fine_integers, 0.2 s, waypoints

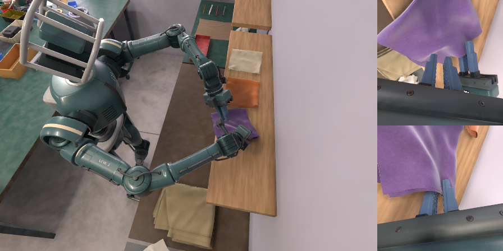R 686 -39 1178, 41 62 -67, 40 53 75, 11. L 595 11 1212, 45 -39 -80, 72 -38 59, 13. Base. Camera 526 -489 1929, -9 52 -85, 99 17 0
68589,-3906,117784,8252,25536,11586,1104,59489,1131,121196,21882,12522,2728,1322,0,0,0

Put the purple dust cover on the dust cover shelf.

67421,-4347,117888,8590,25177,11548,1104,59481,1115,121199,21784,12609,2827,1322,-31,23,2
